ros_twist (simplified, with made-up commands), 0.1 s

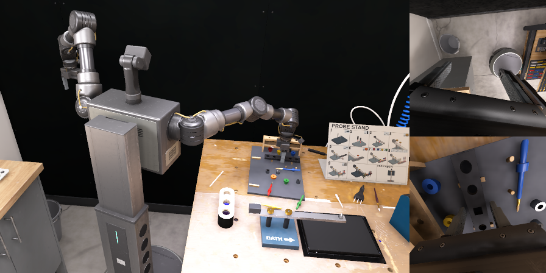R 596 -583 34, 0 0 -100, -98 -22 0, 52. L 309 575 344, 0 0 -100, 0 -100 0, 110. Base. Camera -1000 -755 1083, 79 32 -51, 39 -92 2

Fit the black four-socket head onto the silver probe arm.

right_twist: {linear: {x: -0.004, y: 0.000, z: 0.000}, angular: {x: 0.00, y: 0.00, z: 0.00}}
right_gripper: {position: 0.052}
left_twist: {linear: {x: 0.000, y: 0.000, z: 0.000}, angular: {x: 0.00, y: 0.00, z: 0.00}}
left_gripper: {position: 0.110}
cmd_vel: {linear: {x: 0.000, y: 0.000}, angular: {z: 0.00}}
